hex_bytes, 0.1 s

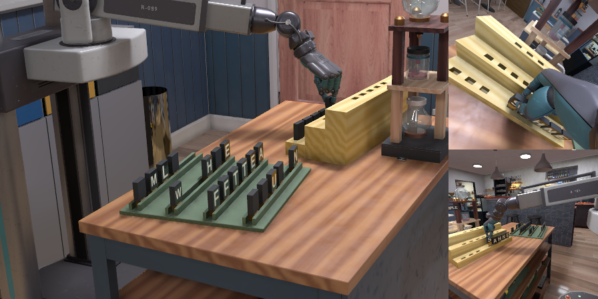R 263 560 2001, 3 100 8, 81 2 -59, 0, tips 15 40 122, 16 63 122, 7 32 71, -8 29 64, -17 31 56. Camera 664, -2 33 94, 100 5 0

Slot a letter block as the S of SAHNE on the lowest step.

800800800800800800FF6800800800800800800800800800800800800800800800
